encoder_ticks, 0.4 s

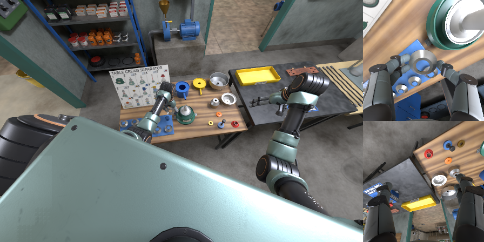R joints 30 5 92 7 -106 -94, 607 -262 335, 27 3 -96, -9 100 0, 126, tips 0 -75 146, 12 74 147, -12 74 147. L joints 17 3 75 2 -91 79, 511 265 125, 0 2 -100, -17 -98 -2, 53, tips 0 35 145, 12 -34 147, -12 -35 147. Torso joints 890. Base. Camera 113 24 872, 42 17 -89, 37 -93 0
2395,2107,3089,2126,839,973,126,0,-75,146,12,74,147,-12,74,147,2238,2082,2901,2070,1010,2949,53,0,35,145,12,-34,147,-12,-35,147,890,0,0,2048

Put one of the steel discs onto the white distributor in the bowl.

2395,2107,3089,2127,839,973,126,0,-75,146,12,74,147,-12,74,147,2334,1990,2886,1984,925,2973,38,0,24,143,12,-26,146,-12,-27,145,890,0,0,2048
